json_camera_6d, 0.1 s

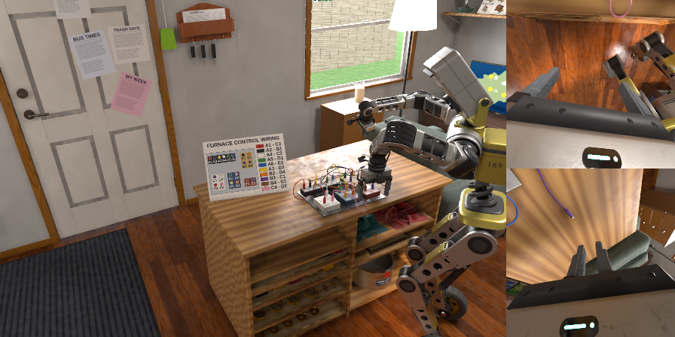R 608 -180 2018, 22 58 78, -32 -72 62, 20. L 498 110 1544, 4 89 45, 97 -15 21, 110. Base. Camera 990, -5 -89 -45
{"right": {"position": [0.608, -0.180, 2.018], "rotation": [-0.922, 0.387, -0.022, -0.317, -0.718, 0.620], "gripper": 0.020}, "left": {"position": [0.498, 0.110, 1.544], "rotation": [-0.257, -0.425, 0.868, 0.966, -0.154, 0.210], "gripper": 0.110}, "base": [0.000, 0.000, 0.000]}

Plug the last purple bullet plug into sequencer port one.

{"right": {"position": [0.611, -0.162, 2.033], "rotation": [-0.849, 0.529, 0.005, -0.407, -0.659, 0.633], "gripper": 0.020}, "left": {"position": [0.499, 0.110, 1.544], "rotation": [-0.257, -0.425, 0.868, 0.965, -0.155, 0.210], "gripper": 0.110}, "base": [0.000, 0.000, 0.000]}
